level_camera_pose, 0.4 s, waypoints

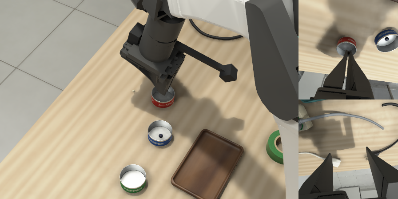R 238 569 860, -4 100 -1, -43 -2 -90, 75. L 32 651 510, -20 97 10, -49 -1 -87, 5. Camera 691, 0 80 60, 100 -1 0
R559642465496600499457498410075 L508663377480597510451499413005

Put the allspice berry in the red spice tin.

L509666379479597511451500413003
